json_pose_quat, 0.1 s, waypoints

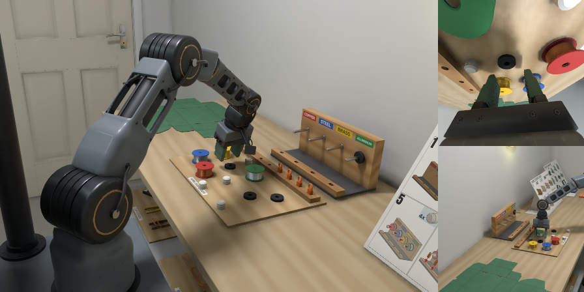R 503 353 854, -6 34 -94, -99 -17 0, 48. Base. Camera -4 -639 1314, 40 84 -37, 90 -43 2
{"arm": {"position": [0.503, 0.353, 0.854], "rotation": [0.110, -0.753, 0.634, 0.135], "gripper": 0.048}, "base": [0.000, 0.000, 0.000]}

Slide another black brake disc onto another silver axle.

{"arm": {"position": [0.507, 0.351, 0.837], "rotation": [0.110, -0.754, 0.634, 0.135]}, "base": [0.000, 0.000, 0.001]}
